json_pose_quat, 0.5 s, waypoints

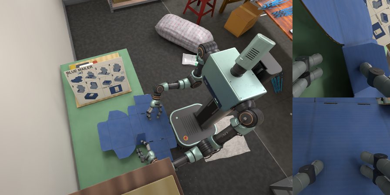R 477 -49 782, 35 69 -63, 91 -7 41, 55, tips 0 -36 145, 12 36 146, -12 37 146. L 646 128 810, 32 -86 -40, -52 -51 68, 56, tips 0 37 145, 12 -36 146, -12 -36 146. Base. Camera 695 320 2038, -16 -40 -90, -94 33 2
{"right": {"position": [0.477, -0.049, 0.782], "rotation": [0.115, -0.606, -0.670, -0.413], "gripper": 0.055, "thumb": [0.000, -0.036, 0.145], "index": [0.012, 0.036, 0.146], "middle": [-0.012, 0.037, 0.146]}, "left": {"position": [0.646, 0.128, 0.810], "rotation": [0.468, 0.822, -0.155, 0.283], "gripper": 0.056, "thumb": [0.000, 0.037, 0.145], "index": [0.012, -0.036, 0.146], "middle": [-0.012, -0.036, 0.146]}, "base": [0.000, 0.000, 0.000]}

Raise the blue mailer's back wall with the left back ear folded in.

{"right": {"position": [0.486, -0.049, 0.772], "rotation": [0.224, -0.666, -0.646, -0.298], "gripper": 0.060, "thumb": [0.000, -0.041, 0.147], "index": [0.012, 0.037, 0.146], "middle": [-0.012, 0.035, 0.148]}, "left": {"position": [0.634, 0.095, 0.805], "rotation": [0.446, 0.797, -0.245, 0.324], "gripper": 0.059, "thumb": [0.000, 0.040, 0.146], "index": [0.012, -0.037, 0.146], "middle": [-0.012, -0.037, 0.146]}}
